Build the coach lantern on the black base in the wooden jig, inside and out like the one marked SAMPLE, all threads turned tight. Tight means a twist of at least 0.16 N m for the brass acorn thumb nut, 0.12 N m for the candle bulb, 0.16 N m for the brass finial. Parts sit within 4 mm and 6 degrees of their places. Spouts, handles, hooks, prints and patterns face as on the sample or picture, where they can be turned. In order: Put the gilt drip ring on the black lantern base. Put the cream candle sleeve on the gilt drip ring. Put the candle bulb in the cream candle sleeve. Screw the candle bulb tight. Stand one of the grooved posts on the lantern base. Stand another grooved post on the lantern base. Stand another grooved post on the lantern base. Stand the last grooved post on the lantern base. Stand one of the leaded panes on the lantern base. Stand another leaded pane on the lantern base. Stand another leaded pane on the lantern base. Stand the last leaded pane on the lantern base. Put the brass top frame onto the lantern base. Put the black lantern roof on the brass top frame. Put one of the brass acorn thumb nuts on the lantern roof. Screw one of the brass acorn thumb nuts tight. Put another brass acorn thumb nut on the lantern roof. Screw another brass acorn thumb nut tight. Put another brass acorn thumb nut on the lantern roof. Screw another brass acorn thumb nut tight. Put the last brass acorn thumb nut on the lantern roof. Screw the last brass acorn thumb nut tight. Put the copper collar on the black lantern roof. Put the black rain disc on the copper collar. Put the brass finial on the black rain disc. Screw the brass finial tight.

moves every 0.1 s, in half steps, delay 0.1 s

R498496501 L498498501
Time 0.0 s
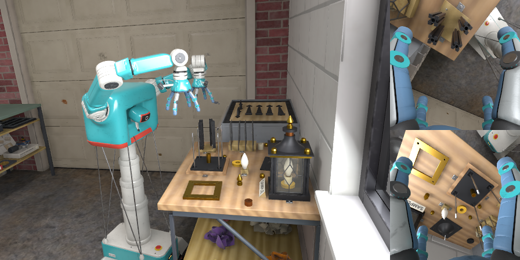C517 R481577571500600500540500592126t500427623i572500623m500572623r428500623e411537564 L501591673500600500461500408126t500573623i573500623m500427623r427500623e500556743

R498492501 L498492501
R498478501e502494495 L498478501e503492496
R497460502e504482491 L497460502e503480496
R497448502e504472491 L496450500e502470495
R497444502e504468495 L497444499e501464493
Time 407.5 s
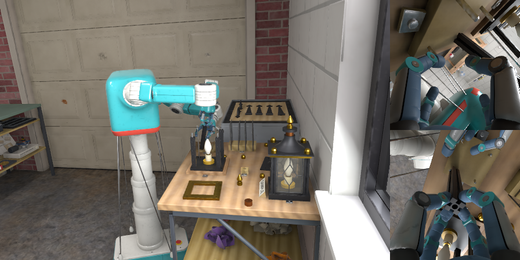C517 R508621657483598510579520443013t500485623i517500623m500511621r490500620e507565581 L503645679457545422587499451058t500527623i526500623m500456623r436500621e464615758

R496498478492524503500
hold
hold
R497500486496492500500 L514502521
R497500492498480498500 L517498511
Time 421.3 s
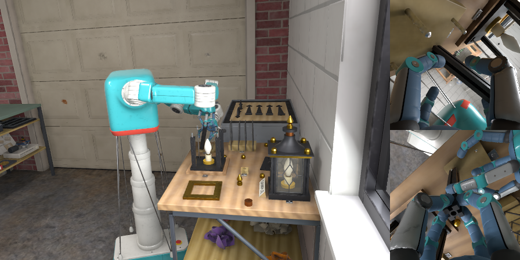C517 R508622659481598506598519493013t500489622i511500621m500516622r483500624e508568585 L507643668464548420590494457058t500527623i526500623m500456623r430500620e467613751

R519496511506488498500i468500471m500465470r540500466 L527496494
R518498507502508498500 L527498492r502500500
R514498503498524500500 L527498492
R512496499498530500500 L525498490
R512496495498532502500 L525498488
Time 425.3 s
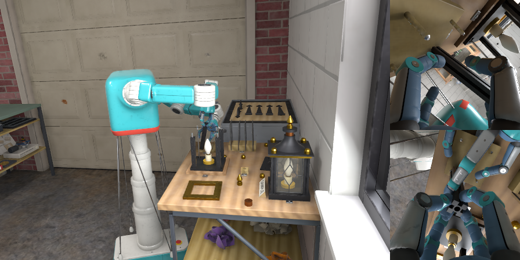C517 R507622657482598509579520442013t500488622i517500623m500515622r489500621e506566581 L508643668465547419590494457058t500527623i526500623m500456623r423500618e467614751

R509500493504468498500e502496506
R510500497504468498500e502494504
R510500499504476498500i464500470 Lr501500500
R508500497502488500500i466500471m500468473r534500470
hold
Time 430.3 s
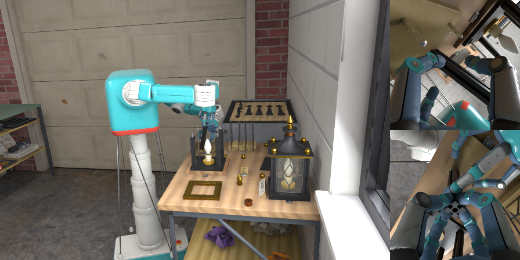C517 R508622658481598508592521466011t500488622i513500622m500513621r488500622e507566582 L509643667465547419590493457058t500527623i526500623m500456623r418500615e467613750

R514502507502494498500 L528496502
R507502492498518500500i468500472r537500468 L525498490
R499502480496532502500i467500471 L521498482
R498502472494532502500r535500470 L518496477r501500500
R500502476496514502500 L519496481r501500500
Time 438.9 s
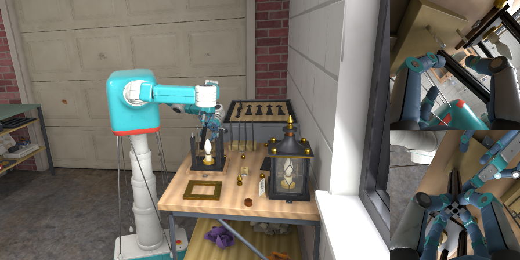C517 R507622658482598510588521457011t500488622i513500622m500513621r487500622e507566581 L512644672466547418593500462058t500527623i526500623m500456623r419500615e467613753

R485502483492538505500i465500470m501466473r534500473
R486502479490540505500
R484502477490536505500i463500469m501464471r532499474
R487502481494510504500m500463470r533500471
R491504485500486502500
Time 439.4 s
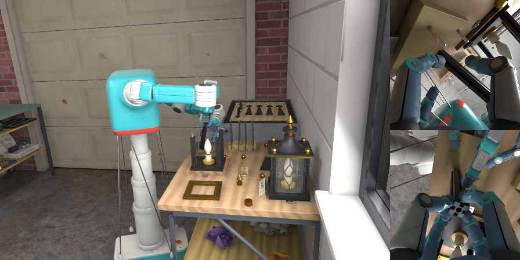C517 R506622657482598511571520432014t500491621i516500623m500518623r489500621e506566580 L512644673466547418593500462058t500527623i526500623m500456623r419500615e467613753

R493502489502474500500
R494502494502470500500
R496502498502468500500
R496502502504466498500
R498502504506466496500i463500470m500465472
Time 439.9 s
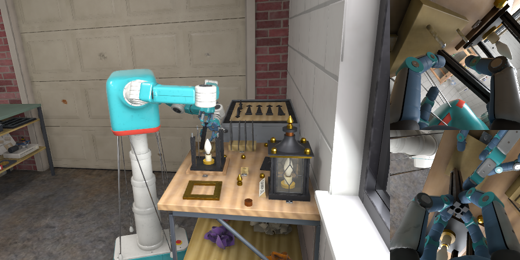C517 R507622658481598510585521451013t500490621i515500622m500516622r489500621e507567581 L512644672467547418593500462058t500527623i526500623m500456623r419500615e467613753

R499502508506464496500
R499500510506462498500i466500472m500469476r535500470
R499500514506462496500
R501500516508462497500
R503500518508466497500i468499473m499466474r537499468
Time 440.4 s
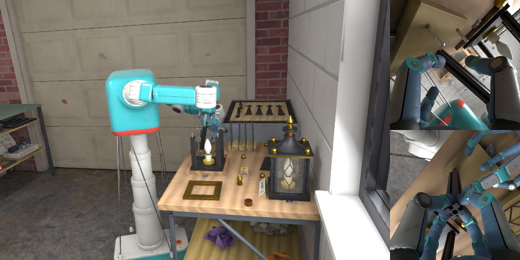C517 R507622659481598509596521481013t500489621i512500622m500515622r486500622e507568583 L511644672467547418593500462058t500527623i526500623m500456623r419500615e467613753

R501502514504490498500i468499474m499465473r538499468
R499502508500516500500t500524482i467500471m500463470r538500468
R498502504498528502500
R496500500496530502500
R494500498496532504500e498494494
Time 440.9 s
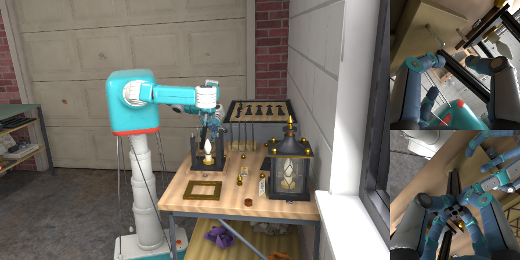C517 R507622659481598509596520480012t500490621i512500621m500516622r486500622e507568583 L512644672467547418593500462058t500527623i526500623m500456623r419500615e467613753

R492500493496534504500m500465472r536500470
R491500491494536504500
R489502487492536503500
R489502483492536505500i464500469r535500471
R485500481492536505500
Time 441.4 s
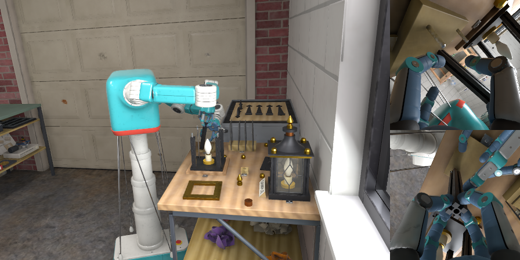C517 R507622658482598510585521451012t500489622i514500622m500515622r488500622e507566581 L512644672466547418593500462058t500527623i526500623m500456623r419500615e467613753

R486502479492538505500t500525481m501465472r533500473
R486502477490538505500i463500469m500464471r534500471
R486502475492526505500
hold
hold
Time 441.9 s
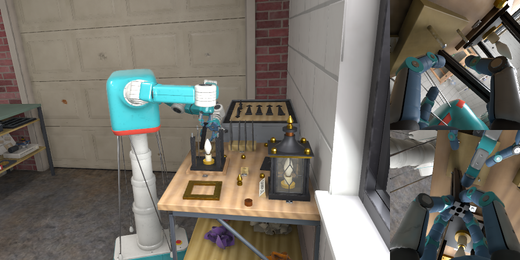C517 R506622657482598511569521430014t500491621i517500623m500519623r489500621e506566579 L512644673466547418593500462058t500527623i526500623m500456623r419500615e467613753

hold
R491504481496496502500
R493502483498484502500
R495502488500478500500
R497502492502476500500
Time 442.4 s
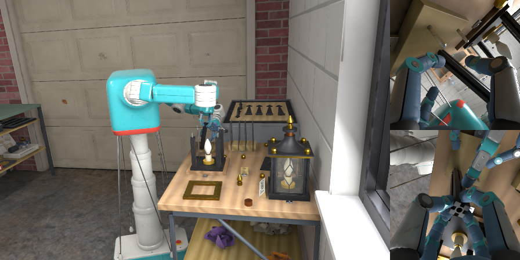C517 R506622657482598511574521436014t500491621i516500623m500518623r489500621e506566580 L512644673467547418593500462058t500527623i526500623m500456623r419500615e467613753

R498502494502474500500
R500502496502472498500
R500502500502470498500
R502500502504472498500
R500500502504482498500t500525481i464500470m500466473r534500470
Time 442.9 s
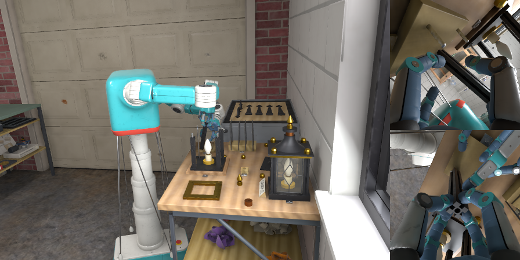C517 R507622658481598510588521457012t500489622i514500623m500515622r488500622e507567581 L512644672467547418593500462058t500527623i526500623m500456623r419500615e467613753

R498500500502492500500i466499472m500469475
hold
Rt500526480i467499472m499470476r535499469
Rt500514491i480499487m499483489r523499484
Rt500490497i507500499m500507499r493500499
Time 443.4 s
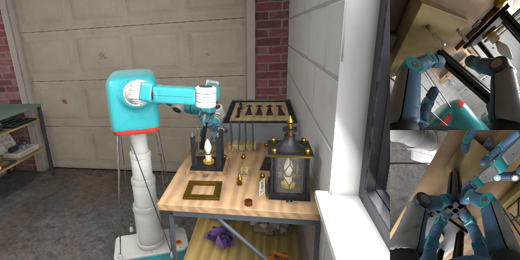C517 R508622658481598510591522464011t500488622i513500622m500513621r488500622e507567582 L512644672467547418593500462058t500527623i526500623m500456623r419500615e467613753

hold
Rt500490497i507500499m500507499r493500499
Rt500486500i508500499m500507499r493500499
Rt500492503i508500501m500511501r491500501
Rt500496504i505500502m500513503r494500502
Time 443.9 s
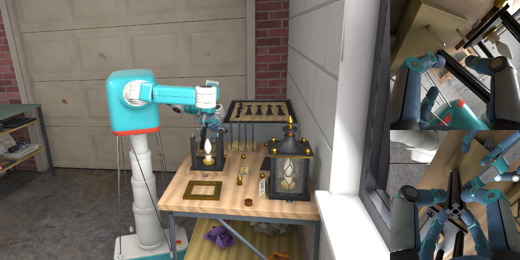C517 R507622658481598510591522465031t500476619i520500621m500520620r481500621e507567582 L512644672467547418593500462058t500527623i526500623m500456623r419500615e467613753

Rm500515503
Rr499500502
hold
hold
hold
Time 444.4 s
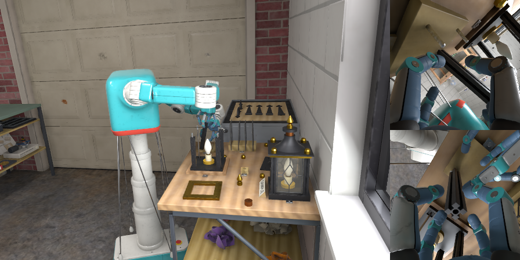C517 R507622658481598510591522465051t500472623i525500623m500537623r474500623e507567582 L512644672467547418593500462058t500527623i526500623m500456623r420500615e467613753

hold
R496496500
hold
hold
hold
R494496502496500494500 L487498507507500511500
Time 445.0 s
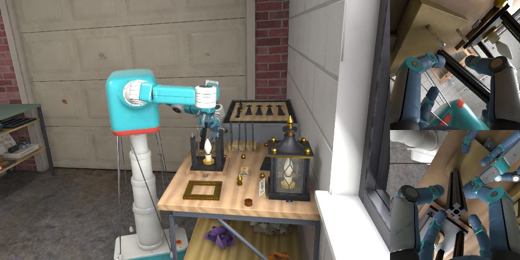C517 R507622658481598510591522465052t500472623i525500623m500538623r475500623e507567582 L512644672467547418593500462058t500527623i526500623m500456623r420500615e467613753

R488494503495500488500 L477500512515500519500
R486492505493500485500 L471500516516500523500
R488494505493500487500 L471500514514500523500
R490494503493500487500 L473498506509500515500
R488494503495500488500 L474496496
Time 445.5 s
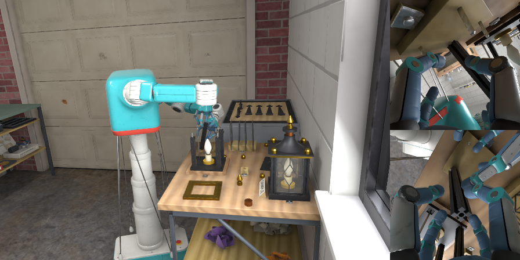C517 R505621659491599505593510464052t500472623i525500623m500538623r475500623e508565584 L506644675458550424591520463058t500527623i526500623m500456623r420500615e467612755

R486494503495500488500 L479494488
R488494503493498487500 L487496483
R494494502 L494498479
L496498480
R498498500 L495498486
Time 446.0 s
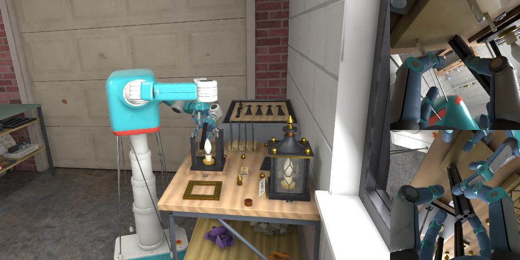C517 R503620660500600500593500464052t500472623i525500623m500538623r475500623e509562588 L503644672458550424591521463058t500527623i525500623m500456623r420500615e466614755

hold
R496498502500500498500
L498498500
R498496500
Ri492500501r509500500
